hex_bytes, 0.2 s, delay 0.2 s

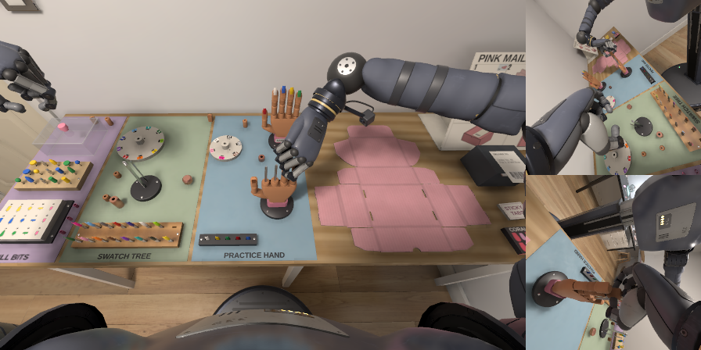R 42 399 295, -59 81 6, -14 -2 -99, 4, tips 16 33 105, 20 60 106, 7 44 66, -10 41 59, -22 40 54. L -410 266 318, 0 100 1, -100 0 -9, 14, tips 17 -26 106, 17 -68 108, 7 -44 74, -10 -40 66, -21 -39 60. Base. Head 0 56. Camera 590, 0 83 56, 100 0 0

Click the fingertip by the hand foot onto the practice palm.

81D801824800800800FFF800800800800800800800800800800800800800800800800800800800800800D94800800800800800800800800800800800800800800800800800800800800
